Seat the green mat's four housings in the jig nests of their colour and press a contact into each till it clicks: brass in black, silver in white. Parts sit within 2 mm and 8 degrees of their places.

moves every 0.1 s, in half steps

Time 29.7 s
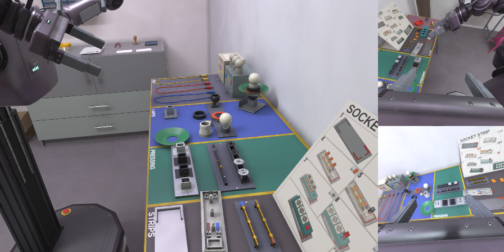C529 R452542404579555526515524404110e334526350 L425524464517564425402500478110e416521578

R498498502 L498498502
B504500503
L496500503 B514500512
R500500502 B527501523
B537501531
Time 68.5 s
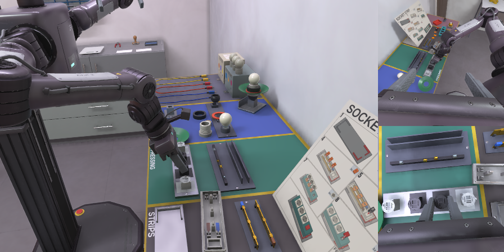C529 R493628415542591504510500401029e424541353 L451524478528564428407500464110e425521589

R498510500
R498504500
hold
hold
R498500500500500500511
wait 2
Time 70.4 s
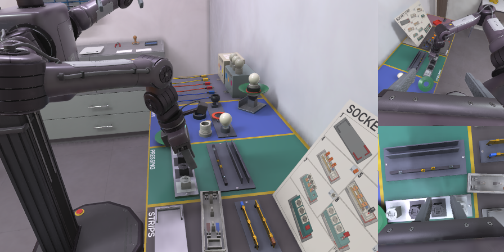C529 R499622413532595504510500401040e431538356 L451524478528564428407500464110e425521589

R585498477495500535500
R583500477495500533500
R572508481497500531500
R552520486497500523500
R531532491498500512500
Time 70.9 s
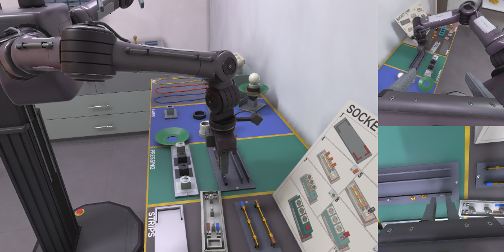C529 R521626407501600501511501401021e454533377 L451524478528564428407500464110e425521589

R513532494499500504500
R503524495
R498512498
hold
hold
hold
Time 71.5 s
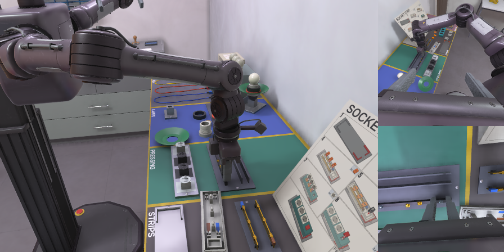C529 R522631407500600500511500401021e457536380 L451524478528564428407500464110e425521589

hold
hold
R498496500500500500487
hold
hold
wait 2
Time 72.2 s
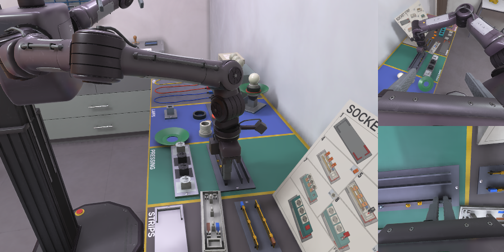C529 R522631407500600500511500401008e457536380 L451524478528564428407500464110e425521589

hold
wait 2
R496488501
R494478501
R484466498
R469462495500500498500
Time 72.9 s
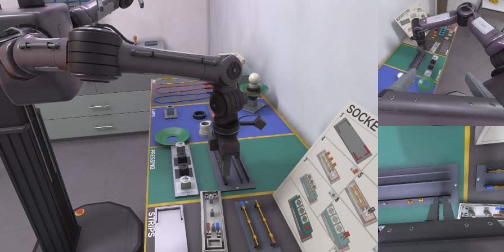C529 R522628407500600500511500401008e456534378 L451524478528564428407500464110e425521589

R452472489499500494500
R435486484501500494500
R422494482501500494500e441498442
R420498482501500494500
R433500486501500494500
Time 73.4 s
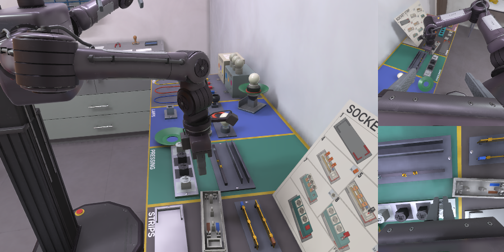C529 R503623402506600501511500401008e440533362 L451524478528564428407500464110e425521589

R452502491
R471506496500500498500
R488508498
hold
R496500501
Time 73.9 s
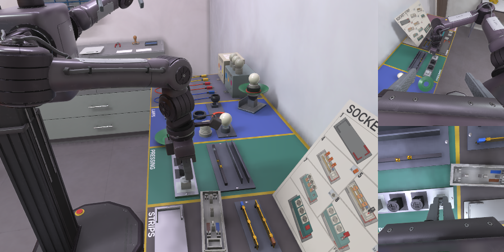C529 R496624400509600501511500401008e433535358 L451524478528564428407500464110e425521589

hold
hold
R498502500494500499500
R498504500488502498500
R498504502
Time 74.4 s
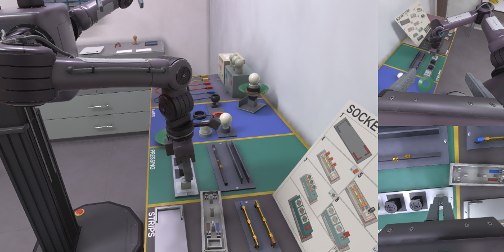C529 R496625400509599496510495401008e435535359 L451524478528564428407500464110e425521589

R498502502496500501500
R494500501
R492500503
R496500503502500502500
R498500500505500505500
